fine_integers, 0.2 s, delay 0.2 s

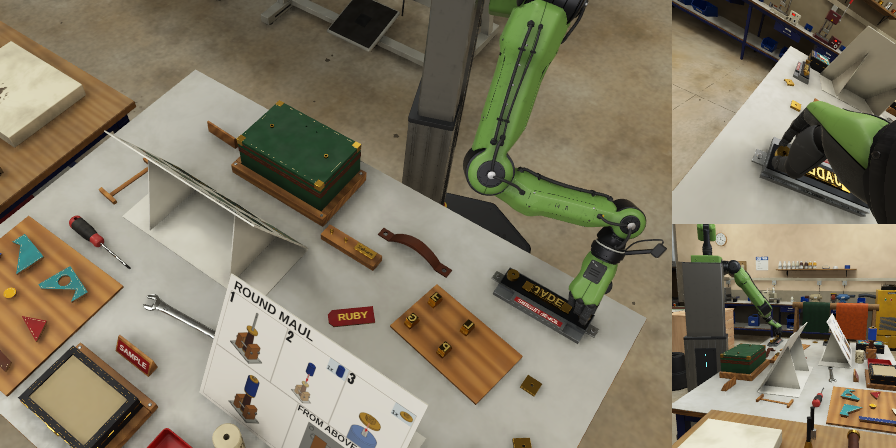R 307 -490 868, 11 -7 -99, -42 -91 2, 7, tips 18 32 124, 18 63 125, 6 45 63, -10 42 56. Base. Camera 15 -1294 2150, -18 56 -81, 96 29 -1
30702,-48986,86833,30169,-6554,1951,660,1775,3226,12354,1755,6307,12545,610,4467,6307,-986,4190,5627,0,0,0

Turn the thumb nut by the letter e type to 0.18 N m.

30038,-48700,86814,25104,-15424,3995,0,1628,4711,11826,1770,4656,11907,610,4460,6300,-985,4295,5570,-6,0,-5
